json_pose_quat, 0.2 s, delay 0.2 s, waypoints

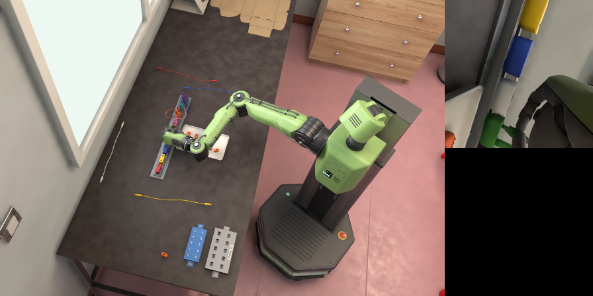R 327 -690 60, -62 -72 -31, 77 -64 -3, 0, tips 18 38 106, 20 56 108, 7 45 63, -10 43 56. Base. Camera 1098 119 1669, -45 -30 -84, -65 76 7
{"arm": {"position": [0.327, -0.690, 0.060], "rotation": [0.238, 0.730, 0.351, -0.536], "gripper": 0.000, "thumb": [0.018, 0.038, 0.106], "index": [0.020, 0.056, 0.108], "middle": [0.007, 0.045, 0.063], "ring": [-0.010, 0.043, 0.056]}, "base": [0.000, 0.000, 0.000]}

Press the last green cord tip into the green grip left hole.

{"arm": {"position": [0.327, -0.690, 0.058], "rotation": [0.238, 0.729, 0.353, -0.536], "thumb": [0.022, 0.054, 0.096], "index": [0.022, 0.041, 0.096], "middle": [0.007, 0.044, 0.063], "ring": [-0.010, 0.042, 0.057]}, "base": [0.000, 0.000, 0.001]}
